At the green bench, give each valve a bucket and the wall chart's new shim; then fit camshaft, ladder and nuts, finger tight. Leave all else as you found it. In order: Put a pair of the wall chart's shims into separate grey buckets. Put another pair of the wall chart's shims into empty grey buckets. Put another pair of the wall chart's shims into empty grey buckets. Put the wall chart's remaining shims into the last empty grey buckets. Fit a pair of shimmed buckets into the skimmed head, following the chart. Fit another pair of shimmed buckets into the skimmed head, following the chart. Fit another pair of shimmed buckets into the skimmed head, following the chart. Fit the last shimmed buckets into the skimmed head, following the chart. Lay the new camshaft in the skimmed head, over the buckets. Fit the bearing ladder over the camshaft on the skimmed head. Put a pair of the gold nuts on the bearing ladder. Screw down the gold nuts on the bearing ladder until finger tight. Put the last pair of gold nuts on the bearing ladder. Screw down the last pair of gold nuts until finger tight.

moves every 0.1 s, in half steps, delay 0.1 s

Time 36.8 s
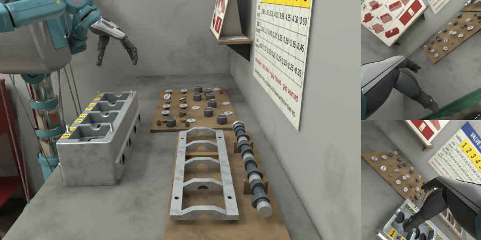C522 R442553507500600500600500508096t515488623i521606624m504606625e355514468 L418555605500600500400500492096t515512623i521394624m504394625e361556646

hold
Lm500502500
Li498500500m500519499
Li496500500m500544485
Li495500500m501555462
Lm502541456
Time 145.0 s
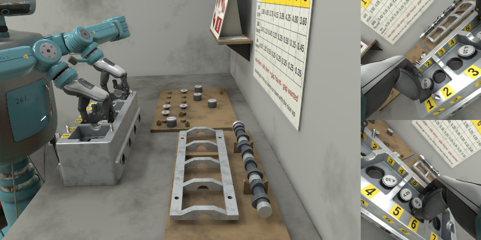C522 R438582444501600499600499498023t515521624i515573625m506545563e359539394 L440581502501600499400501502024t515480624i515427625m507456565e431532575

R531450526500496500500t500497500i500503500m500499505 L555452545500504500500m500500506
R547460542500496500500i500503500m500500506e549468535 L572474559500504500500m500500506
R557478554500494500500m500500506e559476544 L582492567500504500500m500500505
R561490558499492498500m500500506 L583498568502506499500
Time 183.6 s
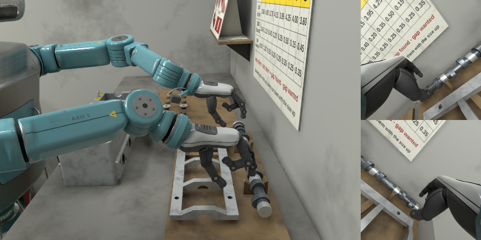C522 R522586377539592499592461497028t515517624i515576625m506544574e413551345 L531586452542591499409542503029t516483624i515424625m507456574e446545513

R538512520499502493500 L505506503
R519506507 L503504503
R506500500500500497500
L500500500
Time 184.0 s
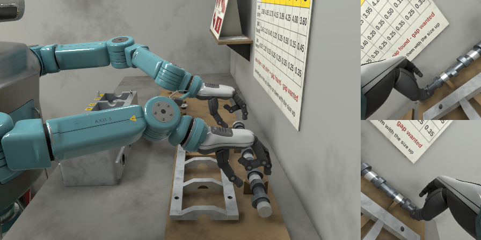C522 R529588381543590498590457497028t515517624i515576625m506544574e419554354 L532588453543590499410543503029t516483624i515424625m507456574e446546513

R500500500
hold
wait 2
R503512500 L506510498500502500500
R506524498500502500500 L510522496
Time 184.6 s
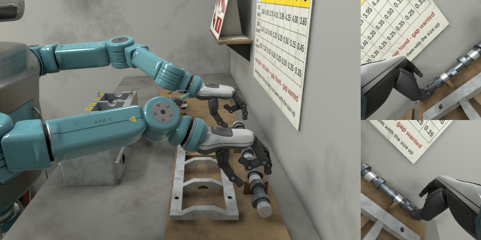C522 R529588381543590498590456497028t515517624i515576625m506544574e419554354 L532588453543590499410543503029t516483624i515424625m507456574e446546513

R510532496500504500500 L516534497500502500500
R510534496 L517536496499504498500
R510532496500502500500 L513532497
R510526499t500503500i500498500 L511526498t500497500i500503500
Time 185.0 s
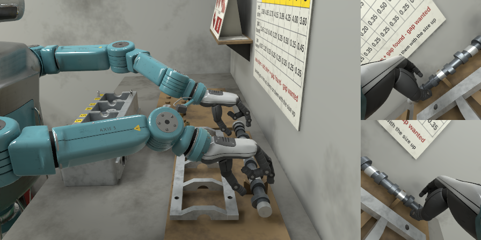C522 R531594380543590498590457495028t515517624i515576625m506544574e420557356 L535594452543590498410543505029t516483624i515424625m507456574e446551511

R510520499t500509500i500492500 L510520499t500491500i500508500
R507516499t500512500i500489500 L508516501t500488500i500512500
R504510499t500512500i500489500 L506510500t499489500i500512500
Rt500511500i500489500 Lt500490500i501512500
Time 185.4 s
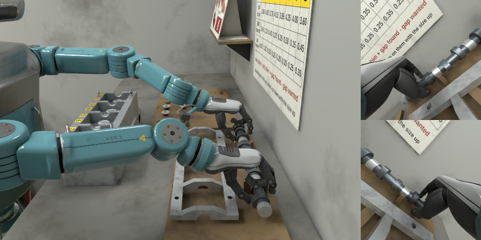C522 R533599380543590498590457495018t515524624i515570625m506544574e421560359 L537598452544590497410544505018t516476624i515431625m507456574e446554509

R500500500t500503500i500495500 Lt500493500i501506500
Rt501508497i502492497m500500499 Lt500500499i500501500
Rt503523491i504479491m501500497 Lt501486495i502514494m500500499
Rt504535482i506467482 Lt503473489i505527487m500500497
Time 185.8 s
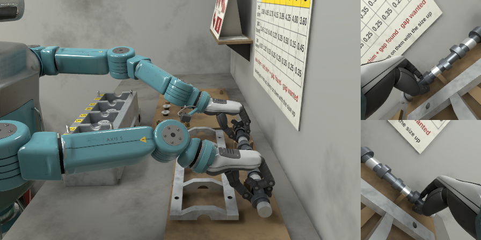C522 R533599380543590498590457495007t515531625i516562625m506544574e421560359 L537599452544590497410544505008t515471625i516439626m507456574e446554508

Rt504535482i506467482m500500497 Lt504463483i507534481
Rt504535482i506466482m500500497 Lt504463482i507533481m500500497
R497488503t504531484i505473485m500500497 L496490498t504464482i507533481m500500497
R497484503m500500497 L494486500m500500497
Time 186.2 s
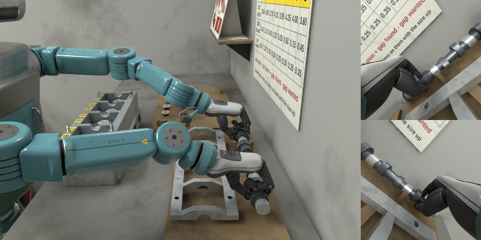C522 R534600380543590497590457495000t515538622i517555622m506544569e422561360 L538600452543590497410543505003t516468623i516444624m507456571e446555508

R497486503m500500497 L496486498500500500500i507532481m500500497
L497490500t504467484i506531482m500500497
Ri505475486m500500497 Lt504469486i506530484m500500497
Lt504470487i506528485m500500497
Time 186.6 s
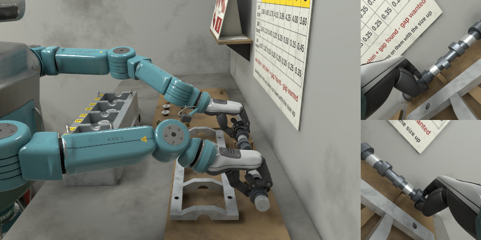C522 R533599380543590497590457495000t515539621i517553622m507545565e421560359 L538599452543590497410543505002t515467623i516444624m507456567e446554508

R497492503 L497492500t503472488i505527486m500500497
R497480503 L496480498i505526487
R494466502e500476494 L494464500t503473489i505525488m500499498
R484446509501500504500 L481444506501500504500
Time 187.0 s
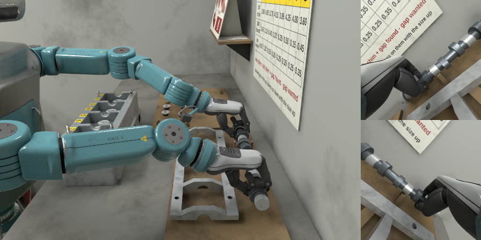C522 R534598380543590497590457495000t515539621i517552622m507545563e421560359 L538599452543590497410543505003t515467623i516444624m507456564e446554509

R468428518502500509500 L465426514501500510500t503474489i505524488e500448537
R448424529500498513500t506530484i505477487 L446424526500500513500t503474490e497442555
R434434536500498518500 L429432535500498518500t503475490i504523489e493444565
R426440540503498521500 L419440538501498523500e488450563
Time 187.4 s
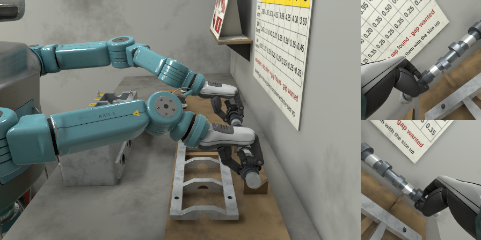C522 R528586383538592498592462495000t515539621i517552622m507545563e420551355 L531586455539592498408539505004t515467623i516444624m507455563e446545516

R425442541503498521500 L418442539501498523500e486454557
R423442540501498523500 L419442538501500523500t503474489i504524488e482454553
R422442541501498523500 L419442538501500523500e479458550
R425442541501498523500t507529485i505478488 L419442538501498523500e477460547
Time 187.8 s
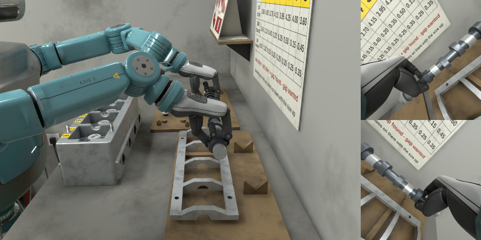C522 R512575391524597499597476496000t515539621i517552622m507545563e417543351 L515575463524597499403524504004t516467623i517444625m507455563e443535529

R426444540501498523500 L419442538501498523500t504473489i505525488e475464545
R429446537503498521500 L424446537501498523500e477468538
R435450535503498519500e498482504 L431450533501498520500e479472531
R450460528502500514500e498472510 L447460525502500517500e480478523
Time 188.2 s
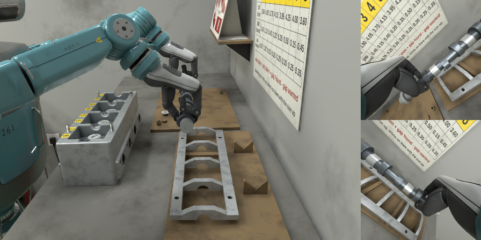C522 R496565399508600499600492498000t516540621i517553622m507545563e415535351 L498565471509600499400509503003t515467623i516444625m507455563e438528539

R466474519502500511500e497472508 L465472517500500513500e488484513
R482482510501500507500 L479482510
R493492504 Lt504475490i505524488
Rt506528486 L499494498
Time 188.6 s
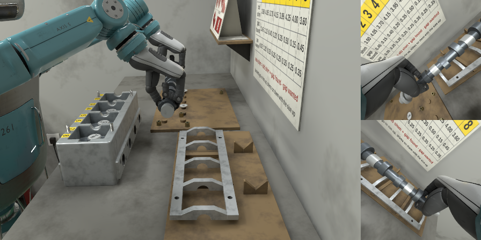C522 R488559403500600500600500498000t516540621i517553622m507545563e415531352 L489560475501600500400501502003t515467623i516443625m507455563e435525542

hold
B499500500
B494502500
B484505500
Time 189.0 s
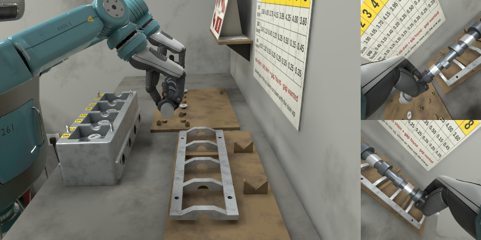C522 R488559403500600500600500498000t516540621i517553622m507545563e415530352 L489560475500600500400500502003t516467623i516443625m507455563e435525542

Rt506527486i504479488 B471508500
B459511500
B450513500
B445515501
